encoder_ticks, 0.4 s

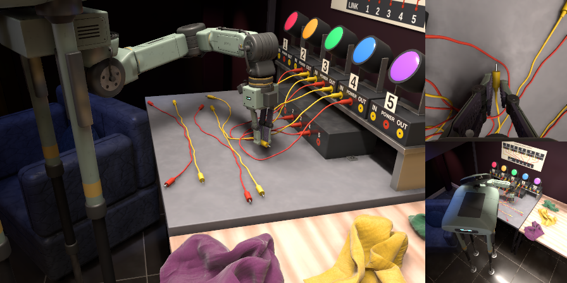R joints -10 96 81 115 -99 -92 -11, 516 -343 56, -1 -7 -100, -100 9 0, 12. Torso joints 618. Base. Camera -224 -979 516, 60 67 -44, 75 -66 0
1934,3139,2966,3360,927,1005,1926,12,618,0,0,2048

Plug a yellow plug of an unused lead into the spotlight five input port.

2015,3221,2911,3202,812,981,1666,0,619,0,0,2048
